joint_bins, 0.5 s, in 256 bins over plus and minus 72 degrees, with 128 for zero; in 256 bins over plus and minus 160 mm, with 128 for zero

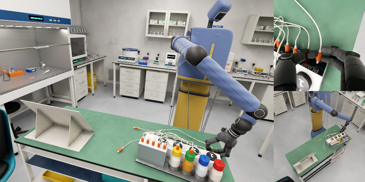R joints 89 -15 -127 70 -77 11 75, 715 153 39, -2 -37 -93, -16 92 -36, 7, tips 0 -15 157, 15 13 159, -15 14 160. Torso joints 926. Base. Camera 1560 -61 718, -86 -32 -38, -37 92 6

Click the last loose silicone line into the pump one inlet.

128 127 127 125 128 129 125 0 128 128 128 128 128 128 128 128 128 128 128 128 128
